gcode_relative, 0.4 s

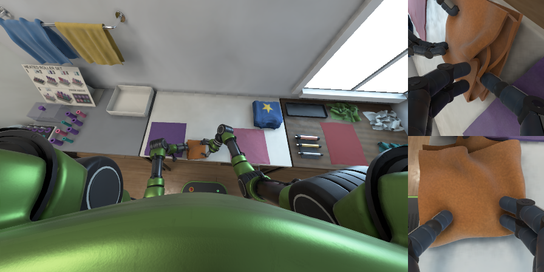R 402 29 813, 7 62 -78, 99 5 13, 54, tips 0 -36 145, 12 35 147, -12 35 147. L 393 148 824, 32 -72 -62, -26 56 -79, 12, tips 0 15 145, 12 -14 146, -12 -14 146. Base. Head 3 66. Camera 92 3 1730, 41 2 -91, 5 -100 0

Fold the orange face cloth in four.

T1 G91 G1 X0.0 Y0.0 Z0.0 A0.0 B0.0 C0.0 S55.0
T2 G91 G1 X-1.4 Y2.4 Z-3.0 A0.0 B0.0 C0.0 S0.0
T2 M100 (thumb) 0.0 -7.8 0.0
T2 M100 (index) 0.0 6.6 0.0
T2 M100 (middle) 0.0 6.8 0.0
